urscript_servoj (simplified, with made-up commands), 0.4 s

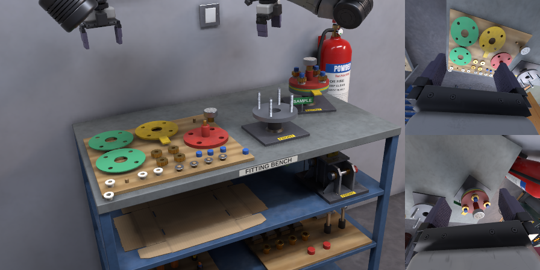R joints 8 22 -22 112 15 -108 0, 417 -243 292, 10 -13 -99, 43 -89 16, 94. L joints 5 54 -16 112 53 -96 27, 392 405 341, 0 0 -100, 0 -100 0, 94. Torso joints 716. Base. Camera -942 684 609, 83 -37 -42, -44 -90 -6
right: servoj([0.1427, 0.3886, -0.3884, 1.9550, 0.2689, -1.8858, 0.0069])
right: rq_move(0)
left: servoj([0.0894, 0.9398, -0.2736, 1.9598, 0.9321, -1.6732, 0.4743])
left: rq_move(0)
set_torso([0.716])
set_base([0.000, 0.000, 0.0000])

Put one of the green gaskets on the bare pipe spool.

left: servoj([-0.1371, 0.9883, -0.2199, 1.9631, 0.8942, -1.4897, 0.4380])
left: rq_move(54)
